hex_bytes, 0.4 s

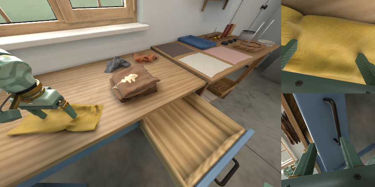R 356 387 -21, -59 44 67, 22 89 -39, 45. L -325 325 196, 0 100 1, -100 0 -1, 110. Base. Head 6 46. Camera 1130, 0 72 70, 100 0 0

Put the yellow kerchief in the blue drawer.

8008008008008008009807FD7FF836800800800004800800800800800
